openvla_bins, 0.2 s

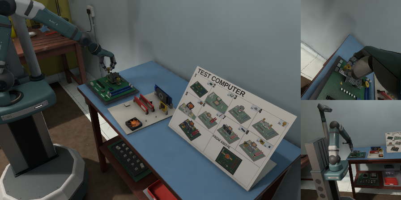R -244 -185 1351, 1 81 58, 85 -32 42, 12, tips 15 33 124, 22 63 125, 4 58 125. Base. Camera 735, 0 -81 -59

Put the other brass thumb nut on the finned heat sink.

129 128 128 128 128 127 0 128 128 128 128 128 128 128 128 128 128 128 128
